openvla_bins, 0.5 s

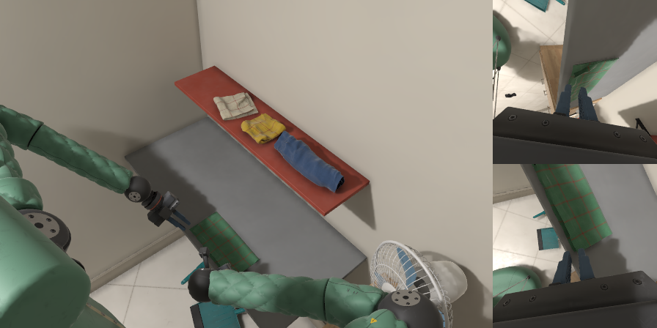R -72 354 1194, 18 18 97, 85 -53 -6, 15. L -216 212 1329, 68 62 39, 66 -75 4, 15. Base. Camera 1164, 0 -69 -72

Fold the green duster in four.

132 127 119 127 125 131 34 129 125 126 121 111 123 35 128 128 128
